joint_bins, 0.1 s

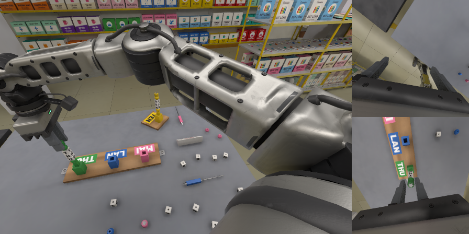R joints 99 -2 -106 54 -73 82 166, 528 26 167, 0 0 -100, -92 38 0, 25. L joints 99 78 -92 110 -86 95 -147, 385 371 202, 0 0 -100, 0 -100 0, 110. Torso joints 467. Base. Camera 106 -53 499, 59 -48 -65, -63 -78 0

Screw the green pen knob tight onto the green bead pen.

127 128 130 128 126 129 97 69 128 128 128 128 128 128 128 255 128 128 128 128
